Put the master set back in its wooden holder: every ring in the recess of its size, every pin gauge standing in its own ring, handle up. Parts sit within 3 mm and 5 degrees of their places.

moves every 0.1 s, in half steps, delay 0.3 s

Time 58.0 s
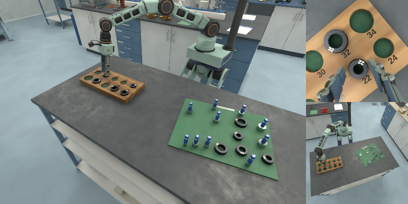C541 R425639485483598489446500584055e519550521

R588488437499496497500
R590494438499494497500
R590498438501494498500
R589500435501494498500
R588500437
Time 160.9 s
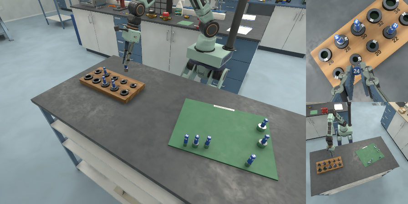C541 R456616475471594482447500585015e542520535

R401490546501506503500
R401496546501504503500
R401504546501504503500
R407520544
R417536538
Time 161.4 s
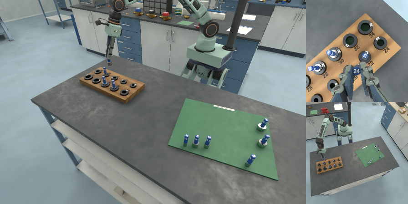C541 R428614488471594483451500587015e526535536

R443548523
R474546510
R492528502
R497510501
hold
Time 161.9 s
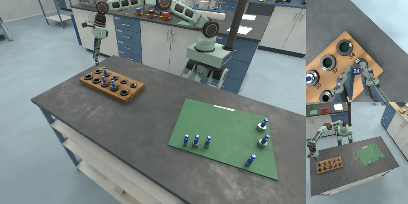C541 R408623497470594484452500588015e513556535

R500498500
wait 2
R501512498
R501526498
R501532498
R500528500
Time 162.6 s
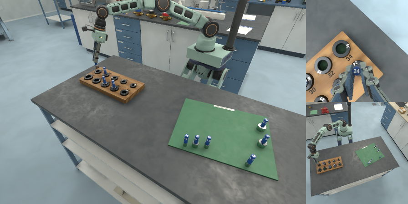C541 R408626497469594484452499588015e513556535

R500526500
R500528500
R500522500
R500510500
R500502500
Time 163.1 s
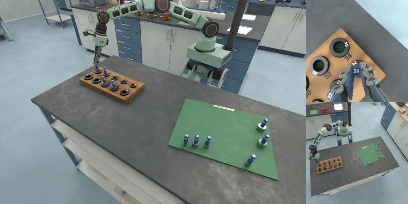C541 R408634497469594484452500588015e512558535

hold
hold
R500502500498500499512
hold
hold
hold
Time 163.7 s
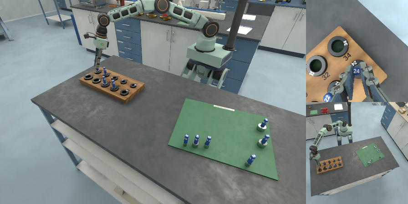C541 R408636497469594484452500588016e512558536

R500492500
R500480500
R500456500
R500430500
R509420491
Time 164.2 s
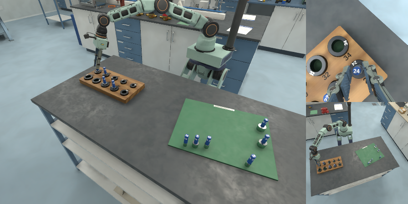C541 R408635497470594483452500588027e512558536

R524426477e515466497
R544450458501498498500
R562474443
R575494427500496500500
R579502423499496502500
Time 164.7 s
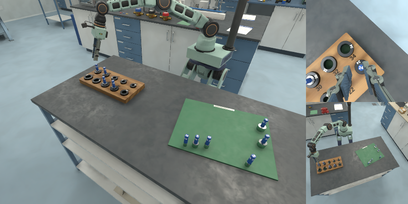C541 R411617494470594483452500588027e516550535

R578506426500496500500
R579506425500494500500
R579506425500492500500
R579504425498492499500
R579504425498494499500
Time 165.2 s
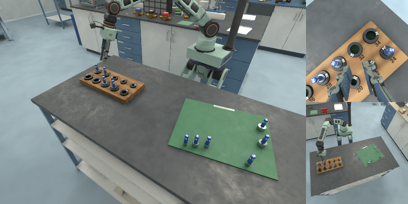C541 R433617472469594482448499586027e529533530

R578506426498494499500
R579506425500492500500e528482479
R576506425499492502500
R579506423497490501500
R579504423498490499500
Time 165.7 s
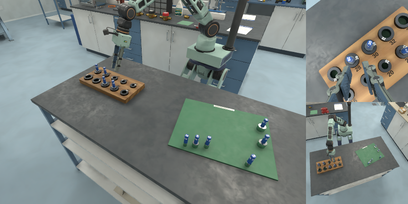C541 R453618454470593480444500583027e538526523

R578504426500492500500
R579506425500492500500
R579506425499492502503
R579506425497490501500
R579504425498490499500
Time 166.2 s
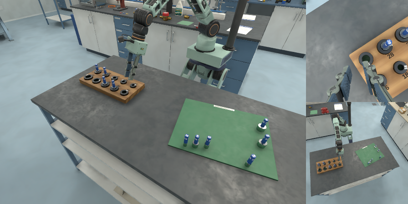C541 R474619433471593477437500578027e546524514

R577504424500492500500
R576506425499492502500
R578506426497492501500e518512464
R579506425497492501500
R576506425500492500500
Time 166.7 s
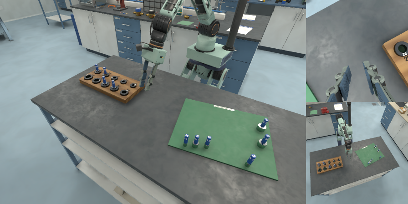C541 R496621413472592474431500572030e553525504

R581506424500492500500
R579504425497492501500
R576504425497492501500
R578506426497492501500
R579506423497494501500
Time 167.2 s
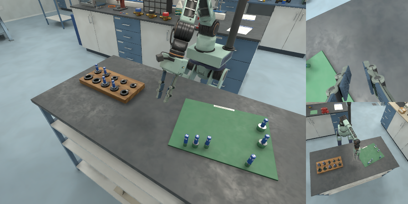C541 R517622392474592471426500567030e559530492

R578506426499494502500
R579506423500494500500
R579508425498494499500
R578510426
R570512431497498501500
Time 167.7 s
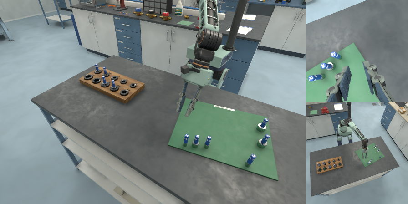C541 R538624372475592469422499562030e568540477

R560516442
R538520461
R521518479
R507512492
hold
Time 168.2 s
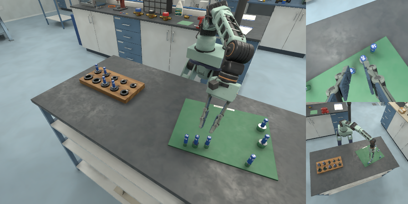C541 R557627355476592468420500561030e579557464

hold
R500500500
hold
hold
R500512500
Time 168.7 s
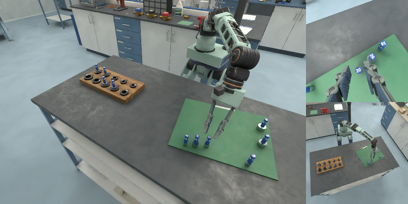C541 R558630353475591467420500561030e579558463

R500528500
R499542502
R499546502
R500534500
R500516500
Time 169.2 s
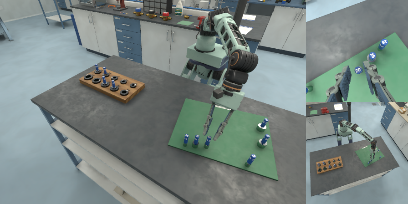C541 R558635353476591467420500561030e579559463

R500504500
hold
hold
R500500500500500500470
hold
hold
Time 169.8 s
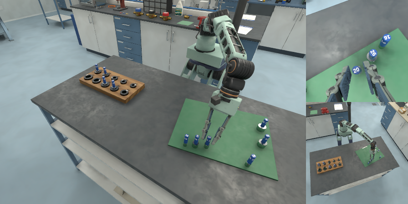C541 R558640353475591467420500561030e579561463

hold
hold
hold
hold
hold
